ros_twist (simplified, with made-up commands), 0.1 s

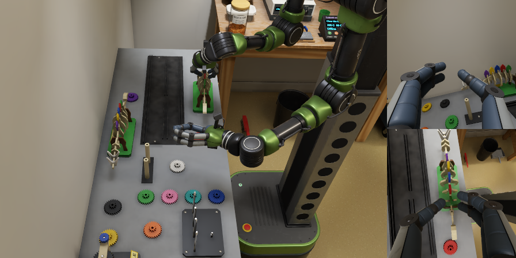R 410 -122 1044, -12 -46 -88, -99 6 10, 21, tips 0 -19 146, 12 19 147, -12 18 147. L 526 280 1128, 99 -5 12, -1 -94 -34, 22, tips 0 20 145, 12 -19 147, -12 -19 147. Base. Camera 546 1059 1945, -6 -69 -72, -100 4 5

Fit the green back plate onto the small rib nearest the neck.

right_twist: {linear: {x: -0.048, y: 0.005, z: 0.140}, angular: {x: 0.00, y: 0.00, z: 0.00}}
right_gripper: {position: 0.050}
right_thumb: {thumb_x: 0.000, thumb_y: 0.000, thumb_z: 0.000}
right_index: {index_x: 0.000, index_y: 0.010, index_z: 0.000}
right_middle: {middle_x: 0.000, middle_y: 0.010, middle_z: 0.002}
left_twist: {linear: {x: 0.000, y: 0.000, z: 0.000}, angular: {x: 0.00, y: 0.00, z: 0.00}}
left_gripper: {position: 0.022}
left_thumb: {thumb_x: 0.000, thumb_y: 0.000, thumb_z: 0.000}
left_index: {index_x: 0.000, index_y: 0.000, index_z: 0.000}
left_middle: {middle_x: 0.000, middle_y: 0.000, middle_z: 0.000}
cmd_vel: {linear: {x: 0.000, y: 0.000}, angular: {z: 0.00}}
